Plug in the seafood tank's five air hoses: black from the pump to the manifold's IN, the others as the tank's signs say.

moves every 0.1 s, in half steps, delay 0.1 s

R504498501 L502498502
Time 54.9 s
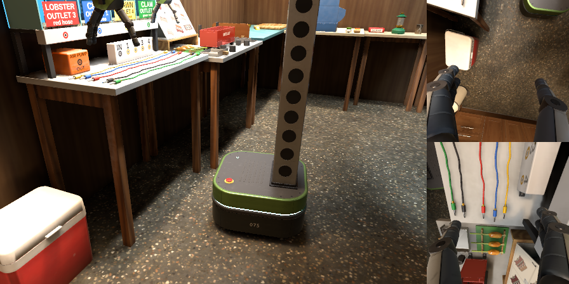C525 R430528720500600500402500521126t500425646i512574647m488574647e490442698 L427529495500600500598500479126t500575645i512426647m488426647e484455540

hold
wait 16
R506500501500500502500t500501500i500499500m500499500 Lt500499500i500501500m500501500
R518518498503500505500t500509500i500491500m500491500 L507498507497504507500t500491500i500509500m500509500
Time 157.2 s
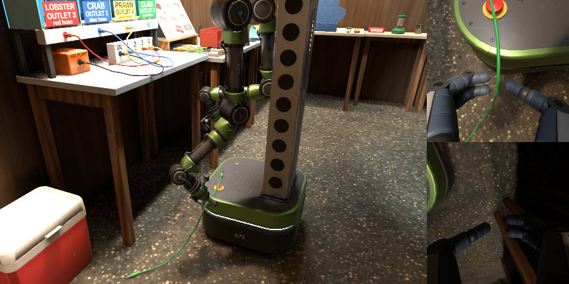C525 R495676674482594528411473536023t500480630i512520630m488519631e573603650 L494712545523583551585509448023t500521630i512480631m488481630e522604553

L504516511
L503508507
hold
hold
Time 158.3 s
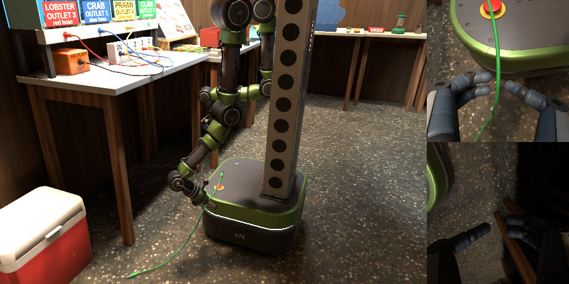C525 R495676674482594528411473536023t500480630i512520630m488519631e573603650 L495716547527579555584509446017t500518630i512483631m488484631e515605549

Lt500495500i500505500m500505500
Lt500495500i500505500m500505500
Lt500495500i500505500m500505500
Lt500495500i500505500m500505500
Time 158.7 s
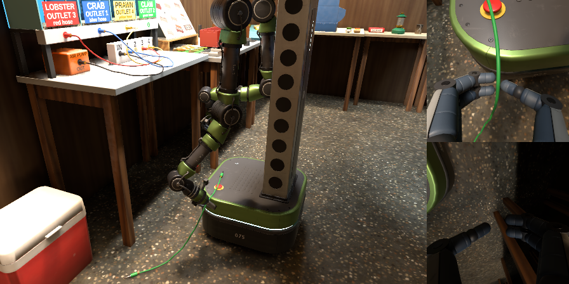C525 R495676674482594528411473536023t500480630i512520630m488519631e573603650 L495716547527579555584509446006t500512630i512489631m488489631e515605549

Lt500494500i500505500m500505500
Lt500499499i500503500m500506500
Li500501499m500507499
Lt500495497i500504498m500503498
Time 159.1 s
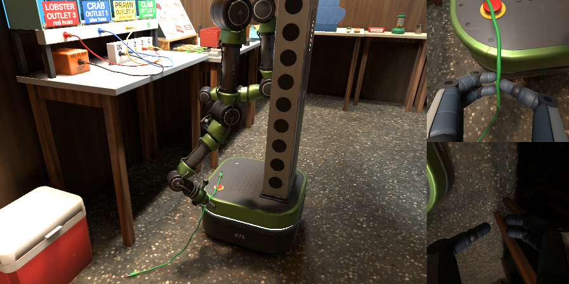C525 R495676674482594528411473536023t500480630i512520630m488519631e573603650 L495716547527579555584509446003t500511632i512490632m488492632e515605549

Lt500492496i500505497m500503497
Lt500489494i500506496m500504496
hold
Li500506497
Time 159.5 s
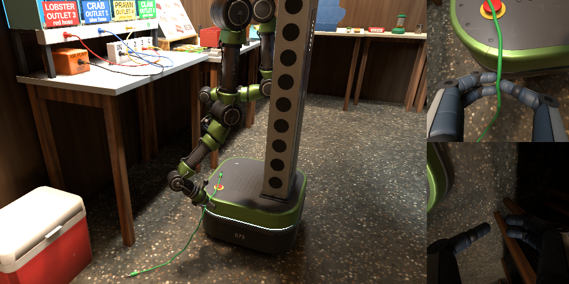C525 R495676674482594528411473536023t500480630i512520630m488519631e573603650 L495716547527579555584509446002t500510631i512490631m488492632e515605549

Lt500492495
hold
hold
L493484503
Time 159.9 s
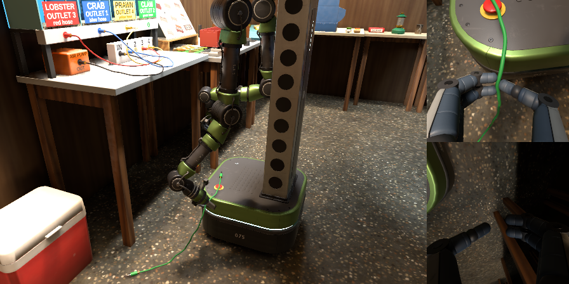C525 R495676674482594528411473536023t500480630i512520630m488519631e573603650 L495716547527579555584509446001t500510631i512491631m488492631e515605549

L484466508499498503500
L472446515494496507500
L465434520488492513500
L456422526484488519500
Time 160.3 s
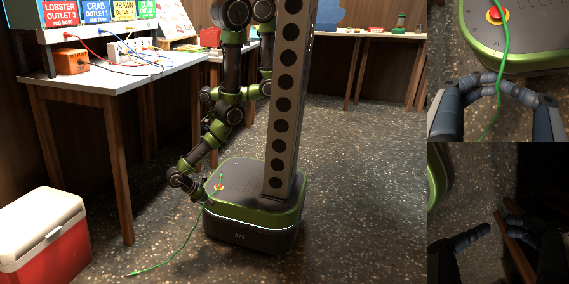C525 R495676674483594528411473536023t500480630i512520630m488519631e573603650 L492711548525580555584510447001t500510630i512491631m488492631e520605551

L451414528483486522500
L445412530484486524500
L443412531482486524500
L440416532482484524500
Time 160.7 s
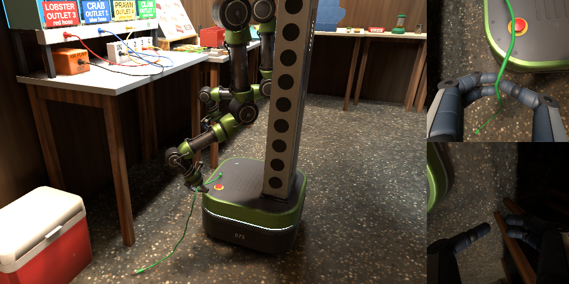C525 R495676674482594528411473536023t500480630i512520630m488519631e573603650 L483697553511588547586515452001t500510630i512491631m488492631e534603555

L438416533482484524500
L433420533482486526500
L433422533482486526500
L431424532482486526500
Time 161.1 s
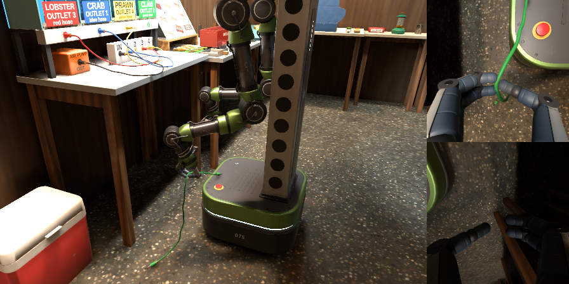C525 R495676674482594528411473536023t500480630i512520630m488519631e573603650 L474684557496593537588521457001t500510630i512491631m488492631e542601552

L430426530482484526500
L426428529483486528500
L424432526485486527500
L431442521486488525500
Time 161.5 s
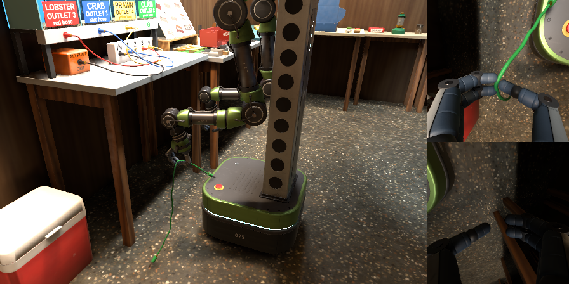C525 R495676674482594528411473536023t500480630i512520630m488519631e573603650 L459669563476594524587532462001t500510630i512491631m488492631e542601548

L439454515491490521500
L447464508495494515500
L454472503498498512500
L460478501501500508500
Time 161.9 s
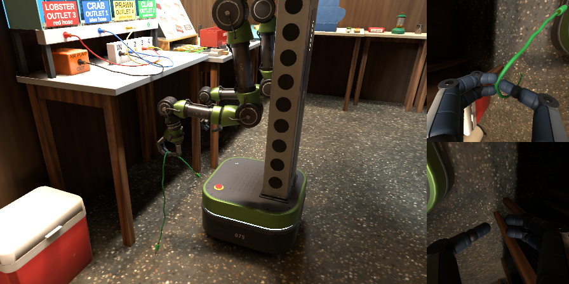C525 R495676674482594528411473536023t500480630i512520630m488519631e573603650 L447660566462591516584541465001t500509630i512491631m488492631e538602546

L468484500500500506500
L480490499
L491494499
L499498498501500502500
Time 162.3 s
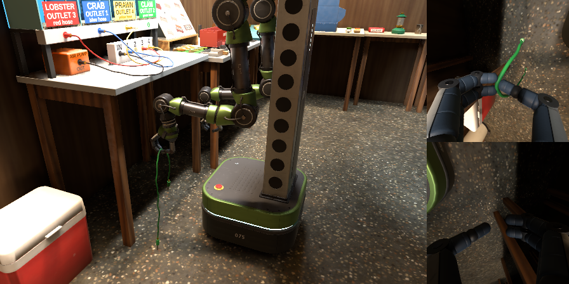C525 R495676674482594528411473536023t500480630i512520630m488519631e573603650 L441657567459590516583544465001t500509630i512491631m488492631e534603547

hold
L502498499
hold
hold
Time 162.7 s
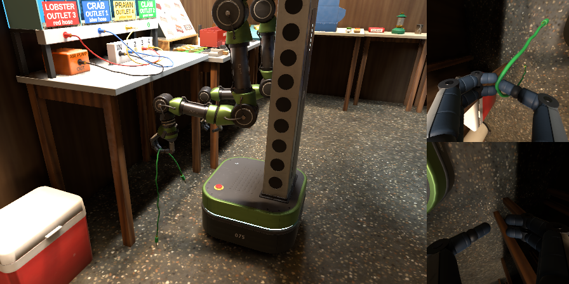C525 R495676674482594528411473536023t500480630i512520630m488519631e573603650 L441657566458589516582545466000t500509630i512491631m488492631e534603547

hold
hold
hold
hold
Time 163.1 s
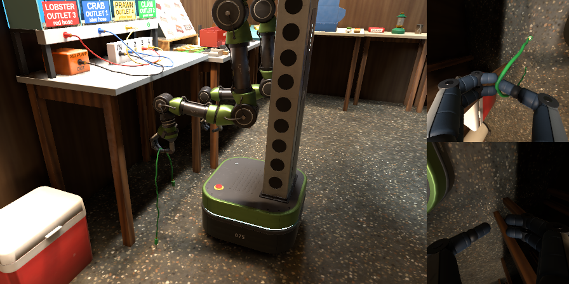C525 R495676674482594528411473536023t500480630i512520630m488519631e573603650 L441657566458589516582545465000t500509630i512491631m488492631e534603547

hold
hold
hold
hold
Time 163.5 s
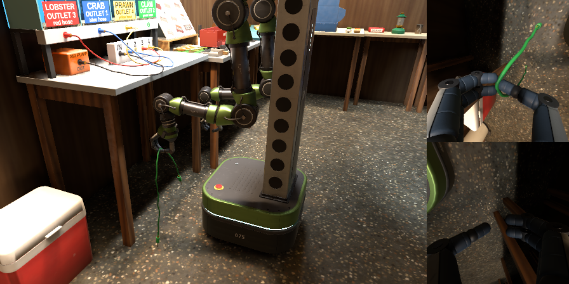C525 R495676674482594528411473536023t500480630i512520630m488519631e573603650 L441657566458589516582545465000t500509630i512491631m488492631e534603547

hold
hold
hold
hold
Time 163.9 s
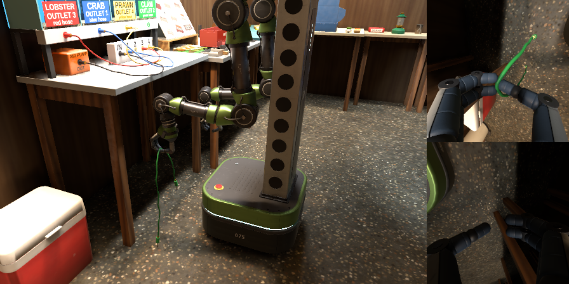C525 R495676674482594528411473536023t500480630i512520630m488519631e573603650 L441657566458589516582545465000t500509630i512491631m488492631e534603547

hold
hold
hold
hold
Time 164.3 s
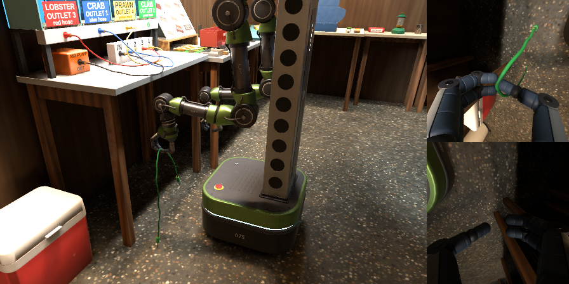C525 R495676674482594528411473536023t500480630i512520630m488519631e573603650 L441657566458589516582545465000t500509630i512491631m488492631e534603547

hold
hold
hold
hold
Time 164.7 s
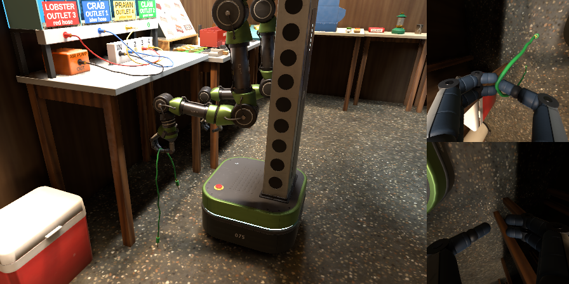C525 R495676674482594528411473536023t500480630i512520630m488519631e573603650 L441657566458589516582545465000t500509630i512491631m488492631e534603547

hold
hold
hold
hold
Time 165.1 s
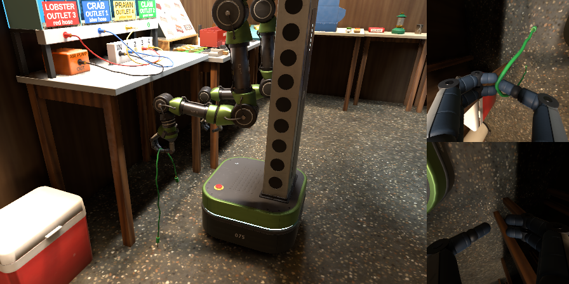C525 R495676674482594528411473536023t500480630i512520630m488519631e573603650 L441657566458589516582545465000t500509630i512491631m488492631e534603547

hold
hold
hold
hold
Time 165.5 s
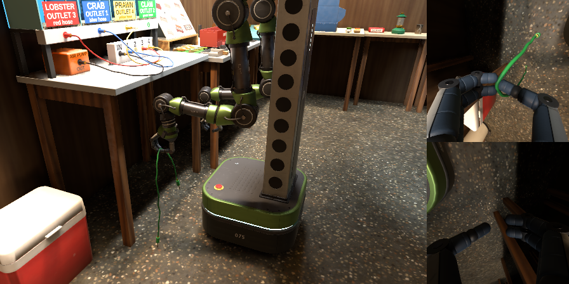C525 R495676674482594528411473536023t500480630i512520630m488519631e573603650 L441657566458589516582545465000t500509630i512491631m488492631e534603547

hold
hold
hold
hold
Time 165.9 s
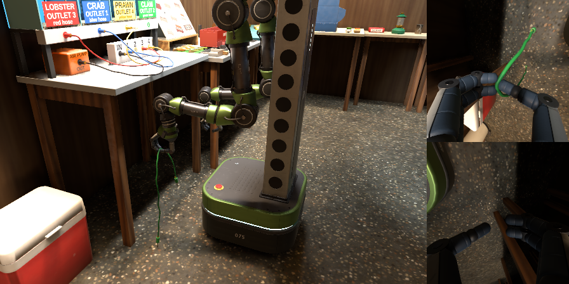C525 R495676674482594528411473536023t500480630i512520630m488519631e573603650 L441657566458589516582545465000t500509630i512491631m488492631e534603547

hold
hold
hold
hold
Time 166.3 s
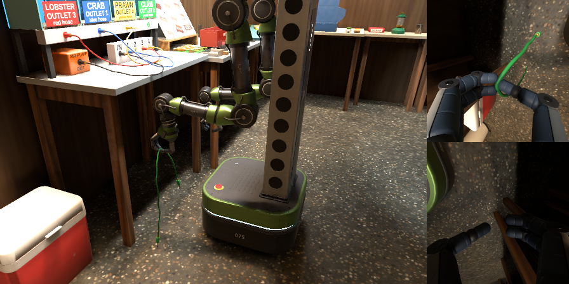C525 R495676674482594528411473536023t500480630i512520630m488519631e573603650 L441657566458589516582545465000t500509630i512491631m488492631e534603547

hold
hold
hold
hold
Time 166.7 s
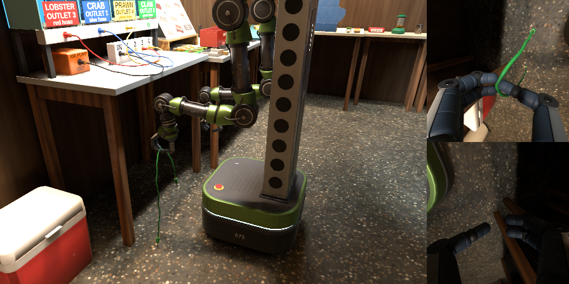C525 R495676674482594528411473536023t500480630i512520630m488519631e573603650 L441657566458589516582545465000t500509630i512491631m488492631e534603547

hold
hold
hold
hold
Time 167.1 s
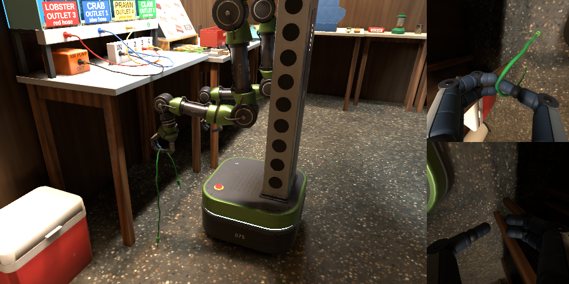C525 R495676674482594528411473536023t500480630i512520630m488519631e573603650 L441657566458589516582545465000t500509630i512491631m488492631e534603547

hold
hold
hold
hold
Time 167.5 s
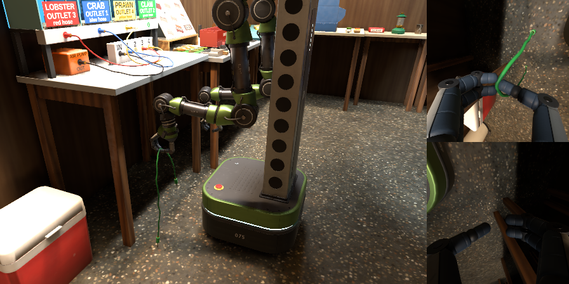C525 R495676674482594528411473536023t500480630i512520630m488519631e573603650 L441657566458589516582545465000t500509630i512491631m488492631e534603547

hold
hold
hold
hold
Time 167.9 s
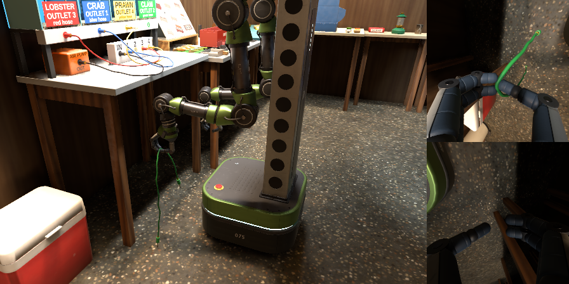C525 R495676674482594528411473536023t500480630i512520630m488519631e573603650 L441657566458589516582545465000t500509630i512491631m488492631e534603547

hold
hold
hold
hold
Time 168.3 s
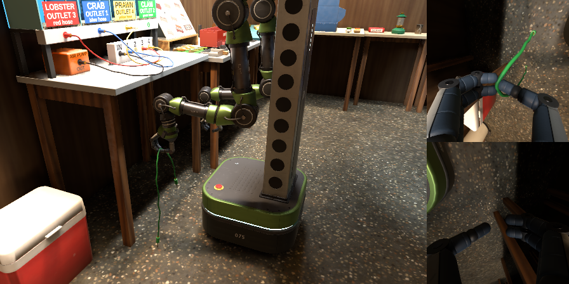C525 R495676674482594528411473536023t500480630i512520630m488519631e573603650 L441657566458589516582545465000t500509630i512491631m488492631e534603547

hold
hold
hold
hold
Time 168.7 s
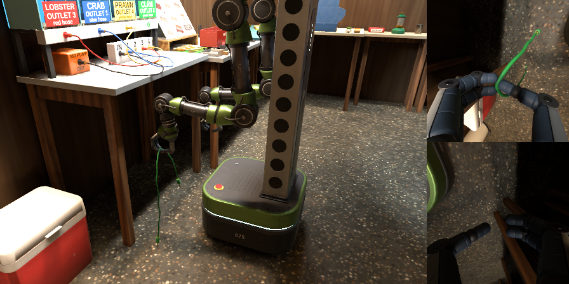C525 R495676674482594528411473536023t500480630i512520630m488519631e573603650 L441657566458589516582545465000t500509630i512491631m488492631e534603547

hold
hold
hold
hold
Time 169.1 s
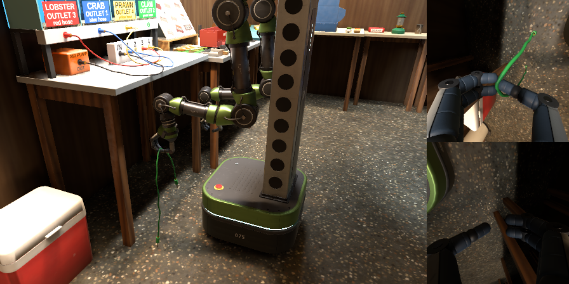C525 R495676674482594528411473536023t500480630i512520630m488519631e573603650 L441657566458589516582545465000t500509630i512491631m488492631e534603547

hold
hold
hold
hold
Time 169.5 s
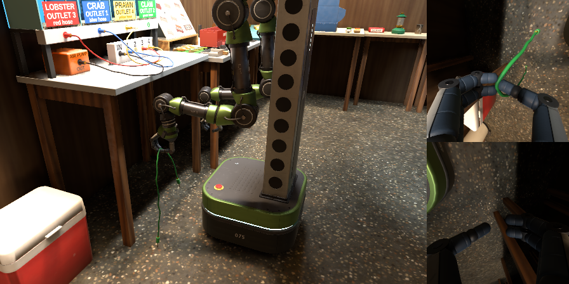C525 R495676674482594528411473536023t500480630i512520630m488519631e573603650 L441657566458589516582545465000t500509630i512491631m488492631e534603547

hold
hold
hold
hold
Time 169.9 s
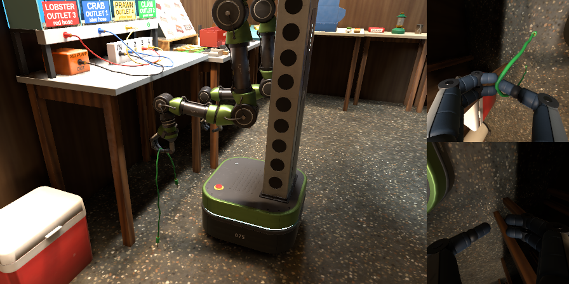C525 R495676674482594528411473536023t500480630i512520630m488519631e573603650 L441657566458589516582545465000t500509630i512491631m488492631e534603547

hold
hold
hold
hold
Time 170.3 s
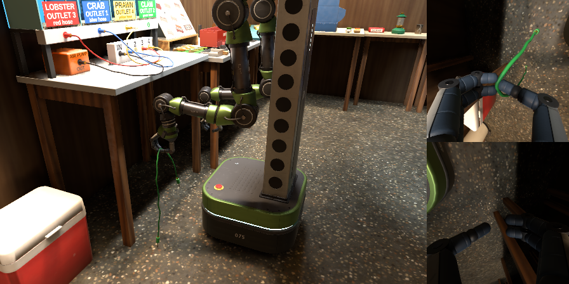C525 R495676674482594528411473536023t500480630i512520630m488519631e573603650 L441657566458589516582545465000t500509630i512491631m488492631e534603547

hold
hold
hold
hold
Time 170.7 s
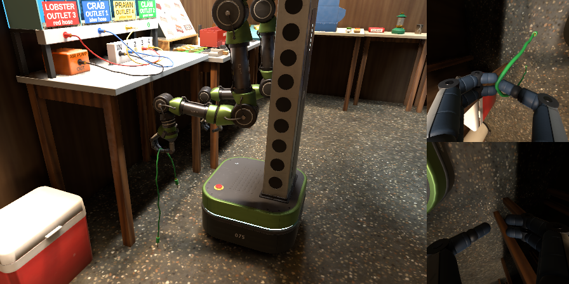C525 R495676674482594528411473536023t500480630i512520630m488519631e573603650 L441657566458589516582545465000t500509630i512491631m488492631e534603547

hold
hold
hold
hold
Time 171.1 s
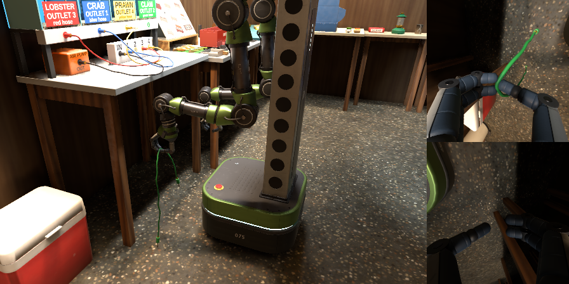C525 R495676674482594528411473536023t500480630i512520630m488519631e573603650 L441657566458589516582545465000t500509630i512491631m488492631e534603547

hold
hold
hold
hold
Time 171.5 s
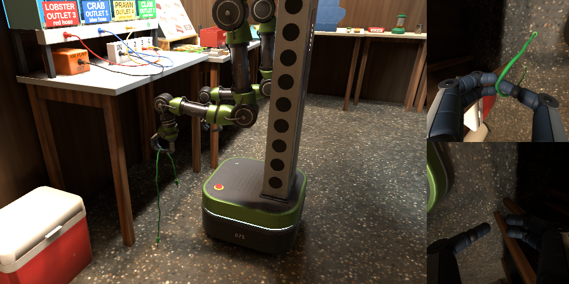C525 R495676674482594528411473536023t500480630i512520630m488519631e573603650 L441657566458589516582545465000t500509630i512491631m488492631e534603547

hold
hold
hold
hold
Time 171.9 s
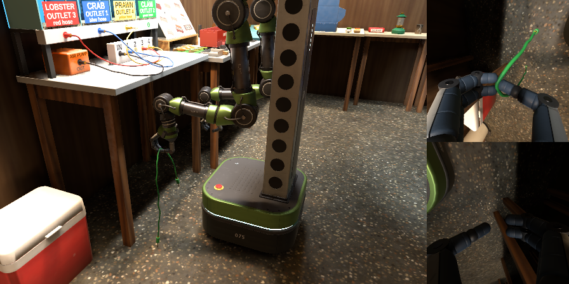C525 R495676674482594528411473536023t500480630i512520630m488519631e573603650 L441657566458589516582545465000t500509630i512491631m488492631e534603547

hold
hold
hold
hold
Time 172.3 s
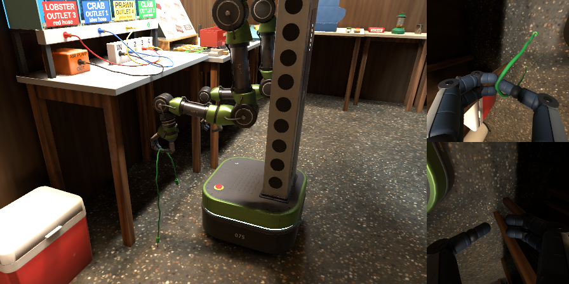C525 R495676674482594528411473536023t500480630i512520630m488519631e573603650 L441657566458589516582545465000t500509630i512491631m488492631e534603547

hold
hold
hold
hold
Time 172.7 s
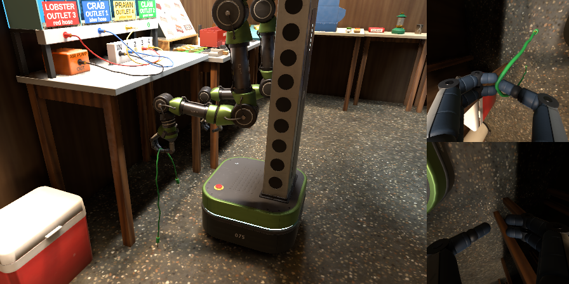C525 R495676674482594528411473536023t500480630i512520630m488519631e573603650 L441657566458589516582545465000t500509630i512491631m488492631e534603547

hold
hold
hold
hold
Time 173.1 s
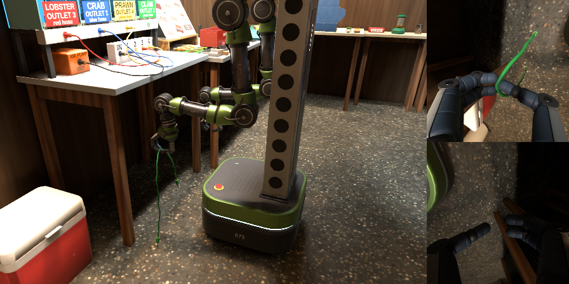C525 R495676674482594528411473536023t500480630i512520630m488519631e573603650 L441657566458589516582545465000t500509630i512491631m488492631e534603547

hold
hold
hold
hold
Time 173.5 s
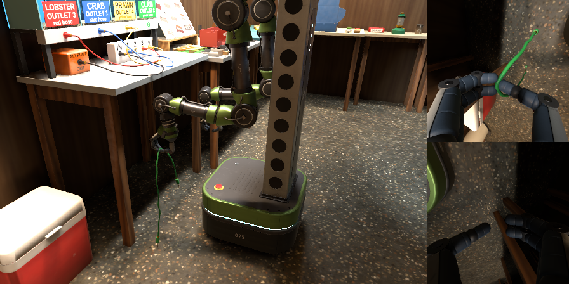C525 R495676674482594528411473536023t500480630i512520630m488519631e573603650 L441657566458589516582545465000t500509630i512491631m488492631e534603547

hold
hold
hold
R506500509 L506508515502502499500
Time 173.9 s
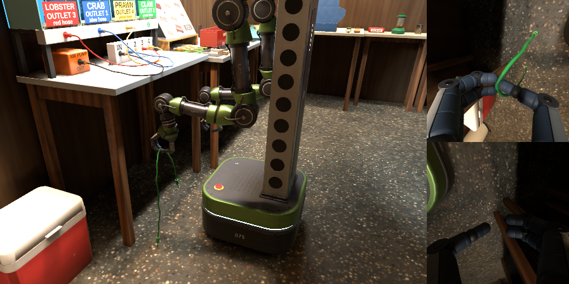C525 R495676674482594528411473536023t500480630i512520630m488519631e573603650 L441657566458589516582545465000t500509630i512491631m488492631e534603547

R510498520 L512520532
R514498531 L522530551503502497500
R519496542 L528538564505502496500
R527496558 L530542576507504497500
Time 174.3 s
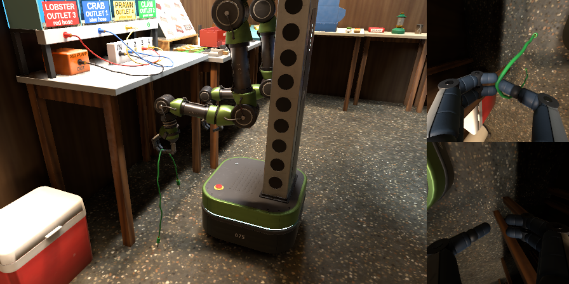C525 R496676676482594528411473536023t500480630i512520630m488519631e573603650 L442660571459590517582545465000t500509630i512491631m488492631e534603546

R534494570 L533546584507504497500
R533496569 L537544589509504496500
R528496555 L539542592509504496500
R521496541 L539540594509504496500
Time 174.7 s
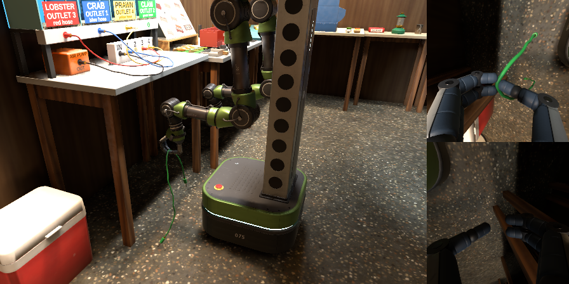C525 R501675687482594528411473536023t500480630i512520630m488519631e574603646 L448668585461590521583544465000t500509630i512491631m488492631e533603543

R514496531 L539540594509504496500
R509498518 L539540592509504496500
L537540593509504496500
L537542593509504496500
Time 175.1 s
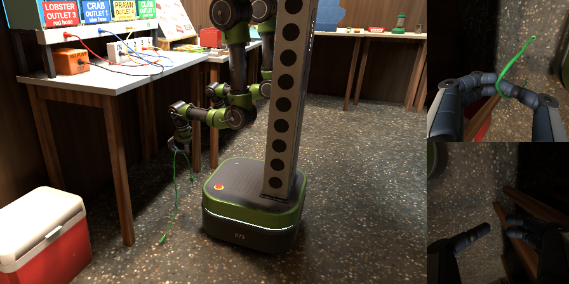C525 R504675693482594528411473536023t500480630i512520630m488519631e574603645 L455675602463589526583544466000t500509630i512491631m488492631e528603542

L537544593509504496500
L538546590509504494500
L538546590509504494500
L537548589507504497500
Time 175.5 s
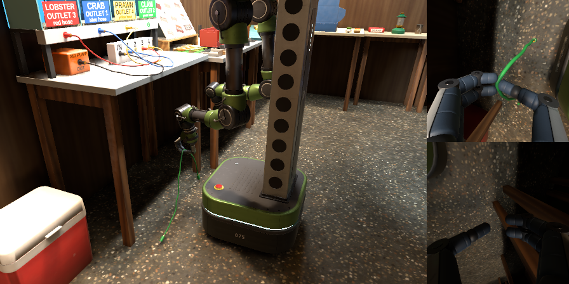C525 R505675694482594528411473536023t500480630i512520630m488519631e574603645 L462683619466589531583544466000t500509630i512491631m488492631e522604545

L535550589507504497500
L535550589
L534552587
L529562574
